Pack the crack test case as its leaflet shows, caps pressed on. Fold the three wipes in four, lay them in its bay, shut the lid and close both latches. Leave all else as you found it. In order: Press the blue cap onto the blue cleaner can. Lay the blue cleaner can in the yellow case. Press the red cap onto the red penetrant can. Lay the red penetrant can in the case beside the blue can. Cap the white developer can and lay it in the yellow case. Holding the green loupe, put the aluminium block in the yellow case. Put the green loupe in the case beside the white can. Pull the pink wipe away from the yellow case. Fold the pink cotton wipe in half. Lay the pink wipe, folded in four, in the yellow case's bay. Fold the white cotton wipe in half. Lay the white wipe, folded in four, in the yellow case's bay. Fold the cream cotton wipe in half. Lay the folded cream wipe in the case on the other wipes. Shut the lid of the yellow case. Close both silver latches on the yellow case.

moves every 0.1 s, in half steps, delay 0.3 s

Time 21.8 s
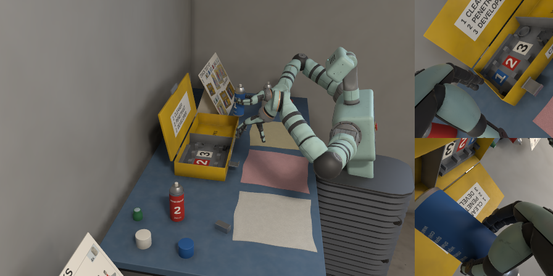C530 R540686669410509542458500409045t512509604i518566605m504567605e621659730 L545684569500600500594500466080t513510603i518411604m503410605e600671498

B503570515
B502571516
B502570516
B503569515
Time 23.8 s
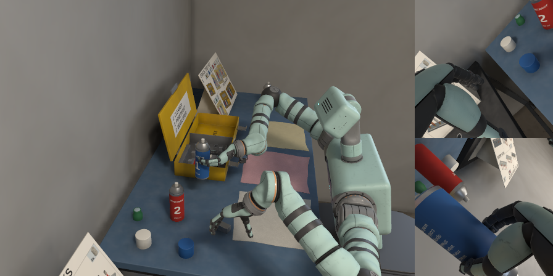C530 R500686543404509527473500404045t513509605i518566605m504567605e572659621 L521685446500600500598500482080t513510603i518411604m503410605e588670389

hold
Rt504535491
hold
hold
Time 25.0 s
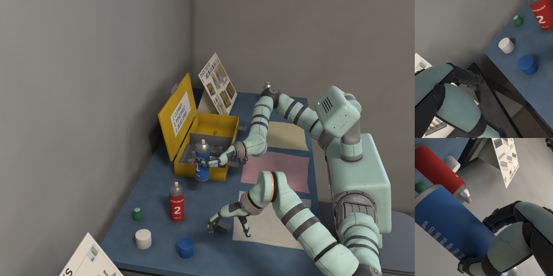C530 R500689544404509527473500404045t515508605i518566605m504566605e571662621 L518687449501600500598499480080t513510603i518411604m503410605e587664391

R504544504e492528497 L452540548502508504500
R503540501t500535491e492528497 L451542549501508502500
R503534501e494526496 L453542550501508502500
R504532503 L454544547502508504500e438496555
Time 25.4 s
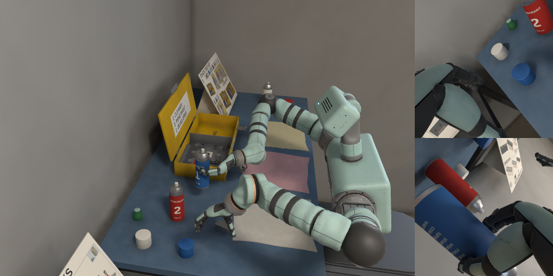C530 R500700545404509527473501404045t515508605i518566605m504566605e569670621 L508696459501600500597499475080t513510603i518411604m503410605e584642405

R504524503 L458542545502508504500e439518539
R503520501 L464542540501508502500e444528530
R503514501 L469540533501506502500e450530525
R503512501 L478540524e459530520
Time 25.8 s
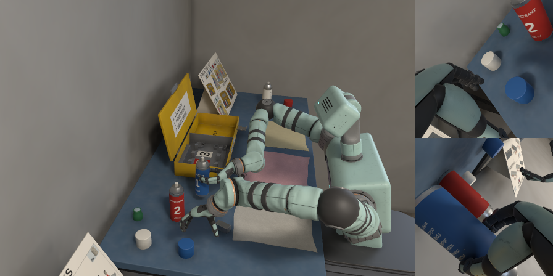C530 R500708545404509527473501404045t514509605i518566605m504566605e568675621 L497707469501600499595499469080t513510603i518411604m503410605e572639418

R503510501 L487540518503502501500e467530514
R503510501502500499500 L490538512e471530510
R502508499 L493538508501502502500e475528508
R504508498 L496538506e478522511
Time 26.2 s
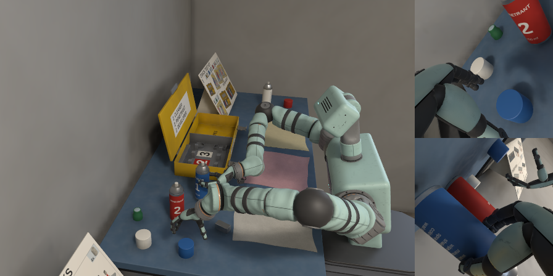C530 R500713545404509527473501404045t514509605i518566605m504566605e567678621 L490716476501600499594499466080t513510603i518411604m503410605e563645422

R504508500 L498538505e481518512
R503504501 L499530503
R501502502 L499524503
R503502501 L502516504
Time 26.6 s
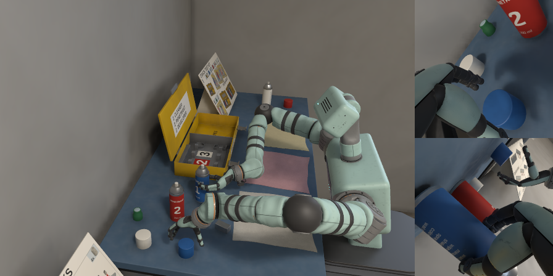C530 R500715545404509527473502404045t514509605i518566605m504566605e567679620 L488726477500600500594500465080t513510603i518411604m503410605e559649423

L503506501
L503500501
hold
hold
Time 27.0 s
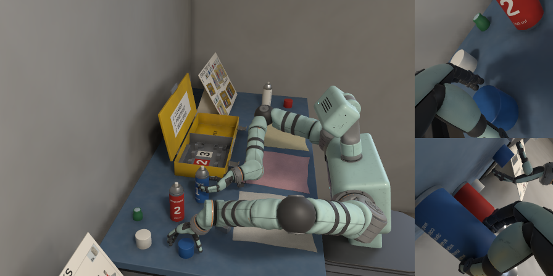C530 R500717545404509527473502404045t514509605i518566605m504566605e567680620 L488731478500600500594500465080t513510603i518411604m503410605e557651425

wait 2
L504494500
hold
L504494500
hold
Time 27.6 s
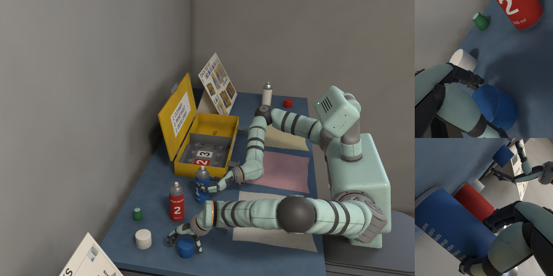C530 R500717545404509527473502404045t514509605i518566605m504567605e567680620 L488731478500600500594500465080t513510603i518411604m503410605e557651425

hold
Rt501534491 Lt500499500i500501500m500502500
Lt500495501i500505501m500505500
Lt500496501i500505501
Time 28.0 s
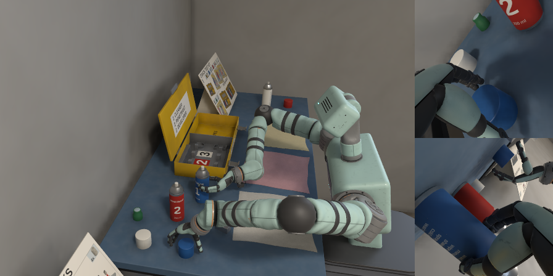C530 R500717545404509527473502404045t514509605i518566605m504567605e567680620 L488731478500600500594500465080t513510603i518411604m503411605e557650425

Lt500492501i500507501m500505500
Lt500493500i500506500m500505500
Lm500505500
Lt500496500i500504500m500505500
Lt500494500i500505500m500505500
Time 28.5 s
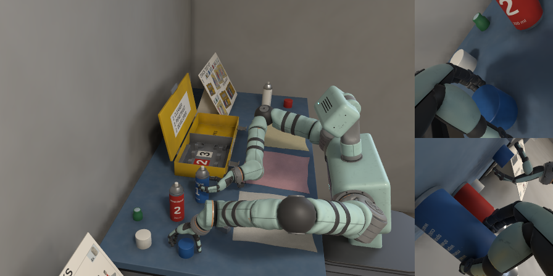C530 R500717545404509527473502404045t513509605i518566605m504567605e567680620 L488731478500600500594500465072t513502605i518419606m503417605e557650425

Lt500494500i500505500m500505500
Lt500494500i500505500m500505500
Lt500495500i500505500m500505500
Lt500495500i500505500m500505500
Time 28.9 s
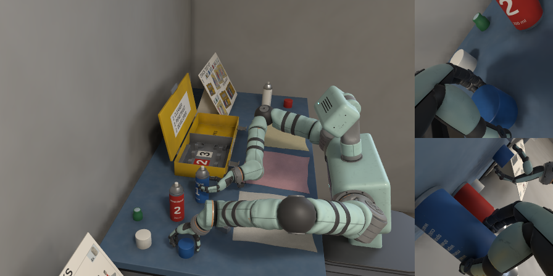C530 R500717545404509527473502404045t513509605i518566605m504567605e567680620 L488731478500600500594500465060t513496604i518425605m504423605e557650425

Lt500495500i500505500m500505500
Lt500495500i500505500m500505500
Lt500501500i501500500m500505500
Lt500501500m500505500
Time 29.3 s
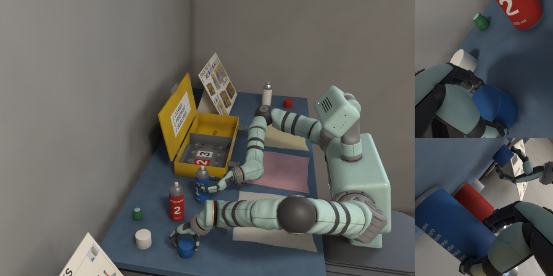C530 R500717545404509527473502404045t513509605i518566605m504567605e567680620 L488731478500600500594500465049t513491604i518430605m504429605e557650425

Lt500496500i500502500m500501500
Lt501481498i499511499m500503499
Lt502469493i499519497m500507498
Lt502466491i499521495m500511497
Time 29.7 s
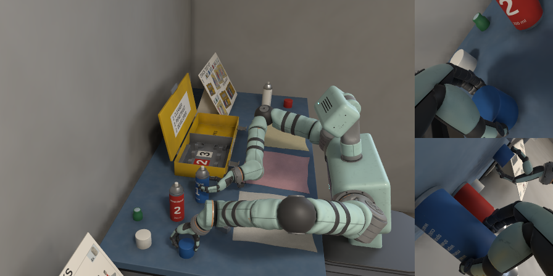C530 R500717545404509527473502404045t513509605i518566605m504567605e567680620 L488731478500600500594500465048t513492604i518431605m504433605e557650425

Li499523495m500513497
Lt503469491i499524495m500513497
hold
Lt503468490
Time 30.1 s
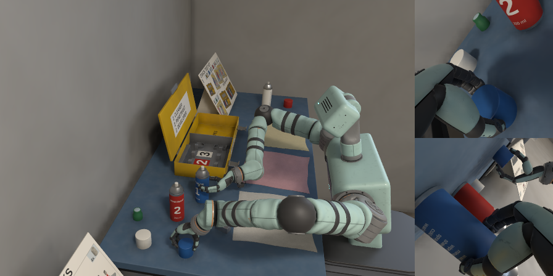C530 R500717545404509527473502404045t513509605i518566605m504567605e567680620 L488731478500600500594500465040t512486604i518433605m503433605e557650425

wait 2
L505492502
L507484501
L511472499
L517458498
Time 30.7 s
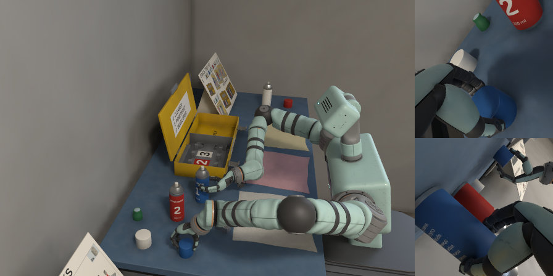C530 R500717545404509527473502404045t513509605i518566605m504567605e567680620 L488730478500600500594500465039t513486604i517434605m503434605e558650424

L527444496
L537432493
L546430493
L551432490e539494461
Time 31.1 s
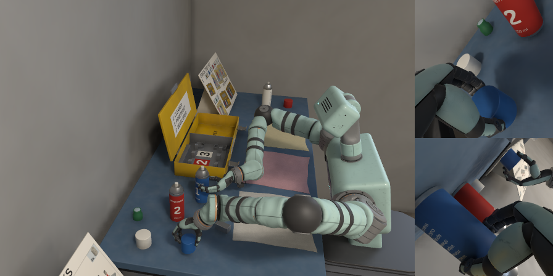C530 R500717545404509527473502404045t513509605i518566605m504567605e567680620 L491722477500600500594500465039t513486604i517434605m503434605e562647421

L555434489
L559434489
L560434490
L560434490
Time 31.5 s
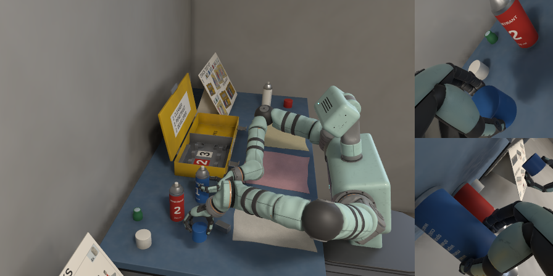C530 R500717545404509527473502404045t513509605i518566605m504567605e567680620 L502708475499600500594501465039t513486604i517434605m503434605e571645411

L559436489
L559436489
L551444490
L541454493
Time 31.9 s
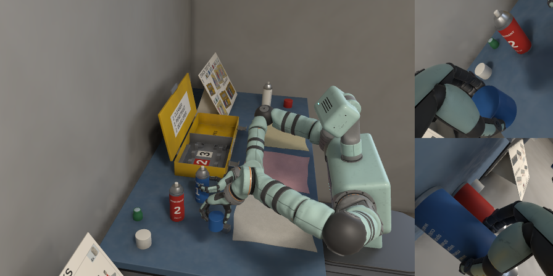C530 R500717545404509527473502404045t513509605i518566605m504567605e567680620 L514694472499600500594501465039t513486604i517434605m503434605e581647403

L531468496
L520478499
L511488499
L504494500
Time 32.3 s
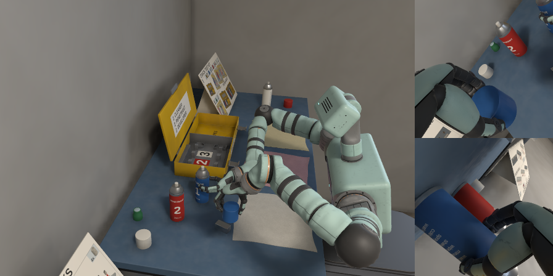C530 R500717545404509527473502404045t513509605i518566605m504567605e567680620 L523684470499600500594501465039t513486604i517434605m503434605e585650399

hold
hold
hold
hold
Le504488504
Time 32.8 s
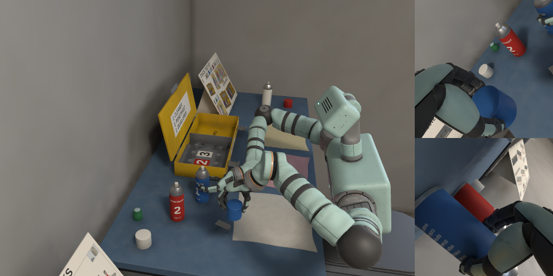C530 R500717545404509527473502404045t513509605i518566605m504567605e567680620 L524683470500600500594500465039t513486604i517434605m503434605e585650399

Le511480508
Lt502469490m501510498e513476509
Le515472513
Le519466515
Le523462520
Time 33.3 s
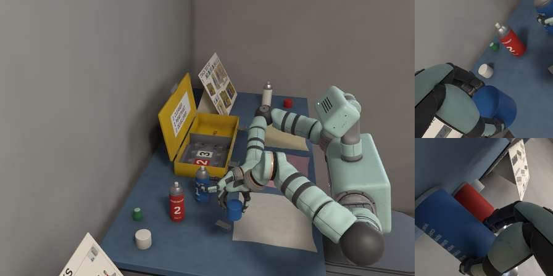C530 R500717545404509527473502404045t513509605i518566605m504567605e567680620 L524683470500600500594500465039t513486604i517434605m503434605e587647400

Le529454526
L504496498e527462522
L506496495e514486506
L510496484e505512487
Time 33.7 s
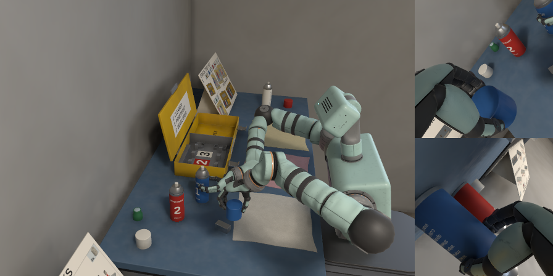C530 R500717545404509527473502404045t513508605i518566605m504567605e567680620 L524683470500600500594500465039t512486604i518434605m503434605e593639403

L513496471
L513494462
L507494456
L495496462
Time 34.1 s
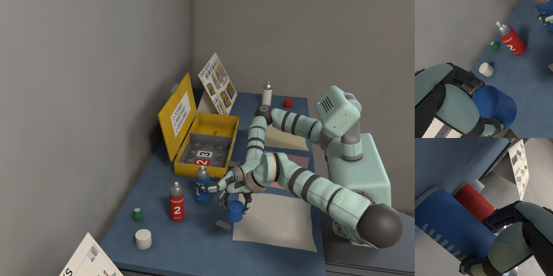C530 R500717545404509527473502404045t513508605i518566605m504567605e567680620 L526683466500600500594500465039t512486604i518434605m503434605e595641400

L481496476e477532489
L475494486e429584479
L470494506500500500500e378630489
L468496525500502500500e377604517
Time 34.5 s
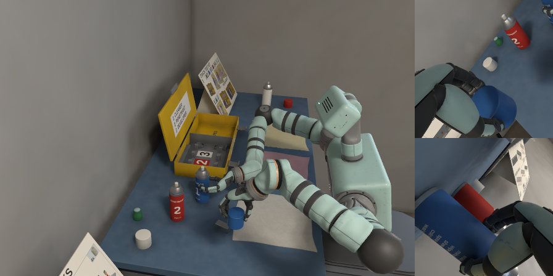C530 R500717545404509527473502404045t513508605i518566605m504567605e567680620 L524682459500600500594500465039t512486604i518434605m504434605e593651395

L469496546498504501500
L477492563498504501500
L484492575498504501500
L486494580499504503500
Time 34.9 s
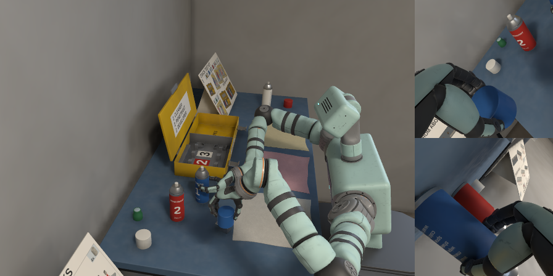C530 R500717544404509527473502404045t512508604i518566605m504567605e567680620 L516682463501600501593500464039t512486604i518434605m504434605e570671396

Rt503535491 L489496581499506503500
L489496581501506502500
L490496583503506501500
L490496583t504469490m500511497e445510570
